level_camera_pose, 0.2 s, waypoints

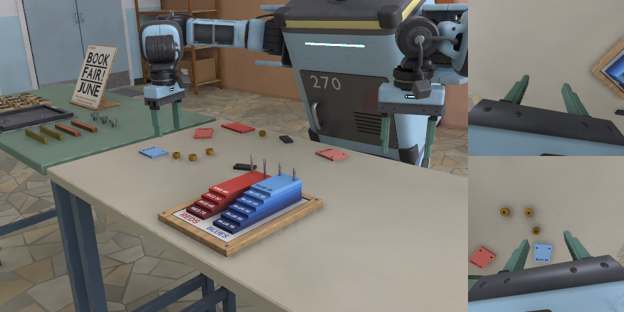R -192 337 1195, 0 100 0, -52 0 -85, 69. L 316 298 841, -1 100 0, -92 -1 39, 66. Base. Camera 434, -2 33 94, 100 5 0
R452584549500600500448500415069 L579575460499600500408499539066 B500500500

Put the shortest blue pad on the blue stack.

R437592566500600501426500432069
